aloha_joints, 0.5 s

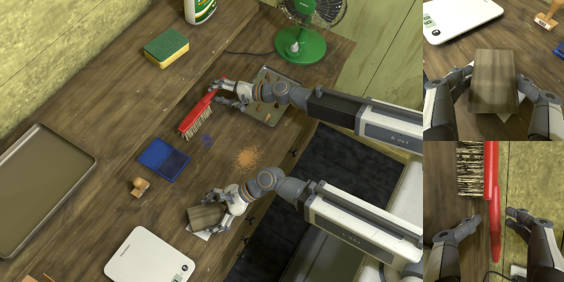R joints 1 74 140 75 -19 -80, 807 -113 63, 89 29 -34, 34 8 94, 41, tips 0 -30 145, 12 28 147, -12 28 147. L joints -5 75 10 -47 -53 166, 583 268 24, 49 55 -68, 75 -66 1, 69, tips 0 44 146, 12 -42 147, -12 -42 147. Torso joints 596. Camera 349 617 1171, 28 -43 -86, -83 -55 1
[-0.085, 1.300, 0.010, -0.829, -0.918, 2.897, 0.54, 0.000, 0.044, 0.146, 0.012, -0.042, 0.147, -0.012, -0.042, 0.147, 0.024, 1.286, 0.140, 1.315, -0.323, -1.392, 0.32, 0.000, -0.030, 0.145, 0.012, 0.028, 0.147, -0.012, 0.028, 0.147, 0.596]

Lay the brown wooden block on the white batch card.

[-0.085, 1.299, 0.010, -0.829, -0.917, 2.898, 0.43, 0.000, 0.011, 0.139, 0.012, -0.015, 0.142, -0.012, -0.015, 0.142, 0.024, 1.286, 0.143, 1.315, -0.322, -1.392, 0.33, 0.000, -0.030, 0.145, 0.012, 0.028, 0.146, -0.012, 0.028, 0.146, 0.596]
